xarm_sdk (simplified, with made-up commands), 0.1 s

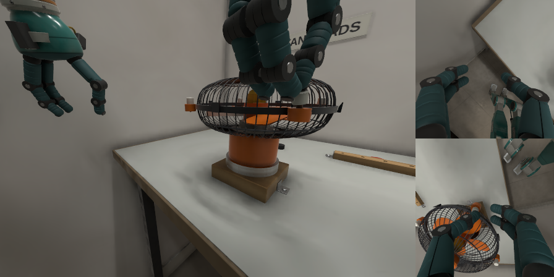R 335 -11 183, 14 -11 -98, -70 69 -18, 17, tips 0 -17 143, 12 18 147, -12 17 146. L 404 358 149, 26 10 -96, 27 -96 -2, 58, tips 0 38 146, 12 -37 147, -12 -37 146. Base. Head 15 16. Camera 188 24 165, 93 25 -27, 26 -97 0
right.set_servo_cartesian([335.4, -11.5, 183.2, -169.6, 1.0, -134.3])
right.set_gripper_position(116)
right.move_thumb(0.0, -16.6, 143.2)
right.move_index(11.5, 18.0, 146.5)
right.move_middle(-11.5, 17.4, 146.3)
left.set_servo_cartesian([403.6, 358.1, 148.7, -178.7, -15.9, 15.5])
left.set_gripper_position(394)
left.move_thumb(0.0, 38.5, 145.6)
left.move_index(11.5, -37.0, 146.8)
left.move_middle(-11.5, -37.0, 146.3)
base.move(0.0, 0.0, 0.0)
head.move(15.0, 15.9)

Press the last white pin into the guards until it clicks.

right.set_servo_cartesian([336.1, -12.9, 164.5, -171.5, 0.4, -134.3])
right.set_gripper_position(163)
right.move_thumb(0.0, -23.5, 148.6)
right.move_index(11.5, 17.9, 146.6)
right.move_middle(-11.5, 18.4, 146.6)
left.set_servo_cartesian([405.3, 358.0, 149.2, -178.6, -15.9, 15.6])
left.set_gripper_position(395)
left.move_thumb(0.0, 38.5, 145.7)
left.move_index(11.5, -37.1, 147.2)
left.move_middle(-11.5, -37.3, 146.3)
base.move(0.0, -0.1, 0.0)
